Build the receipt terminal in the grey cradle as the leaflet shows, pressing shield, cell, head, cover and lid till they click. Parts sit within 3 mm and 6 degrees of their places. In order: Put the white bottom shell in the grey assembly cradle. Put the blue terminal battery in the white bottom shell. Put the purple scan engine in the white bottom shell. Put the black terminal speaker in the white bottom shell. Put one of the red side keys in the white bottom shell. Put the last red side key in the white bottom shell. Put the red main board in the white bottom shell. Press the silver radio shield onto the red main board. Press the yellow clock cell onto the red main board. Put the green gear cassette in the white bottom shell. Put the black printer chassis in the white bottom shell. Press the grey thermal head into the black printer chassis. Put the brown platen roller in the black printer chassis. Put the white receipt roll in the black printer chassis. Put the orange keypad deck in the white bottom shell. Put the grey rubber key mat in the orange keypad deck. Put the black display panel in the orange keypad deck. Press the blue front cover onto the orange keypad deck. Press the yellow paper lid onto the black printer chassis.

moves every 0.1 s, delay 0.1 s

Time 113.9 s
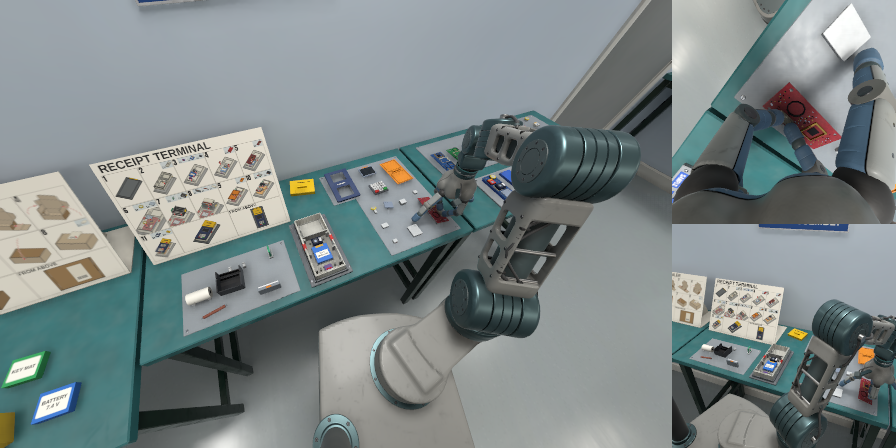C554 R590650379500600500463500593007t500487657i611500648m500513657r389500648e579551316

R492476496t500503499i497500502m500495498r502500501
R482475493i501500499r498500498
R469482486i504500498
R459491480i504500497r497500498
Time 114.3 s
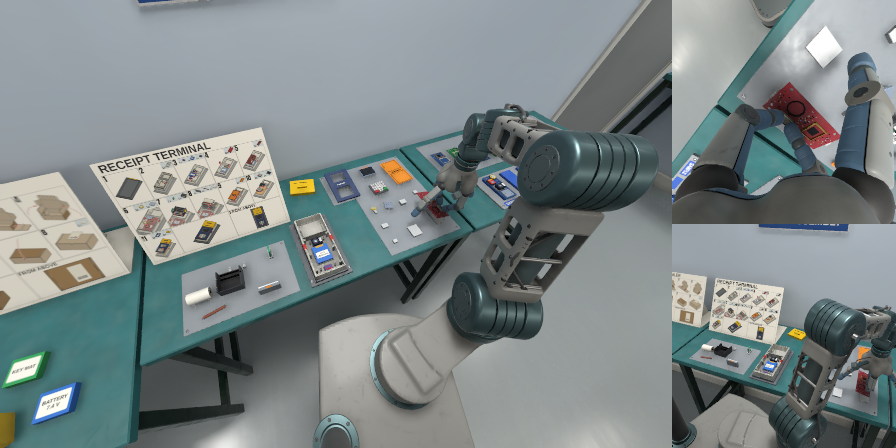C554 R585640376501600500463500593007t500487658i607500651m500513657r392500650e577549311

R453497479
R452499479500499501500
R452500478t500503498
R452500478t500504498i500500501m500494497r501500501
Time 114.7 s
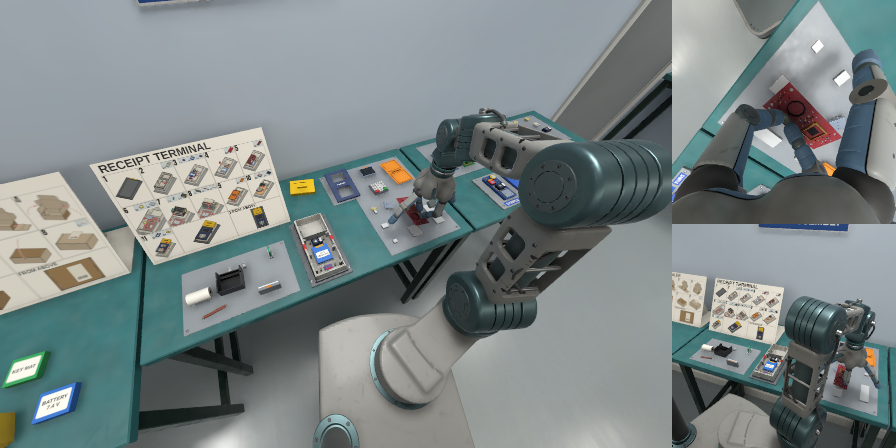C554 R565639367500600501462499593007t500487658i610500649m500513657r390500649e572546302

R452500479i498500502m500493497r503500502
R452500479t500505498i496500503m500492496r505500503
R452500478i498500501
R453500478499499500500i498500501r504500502
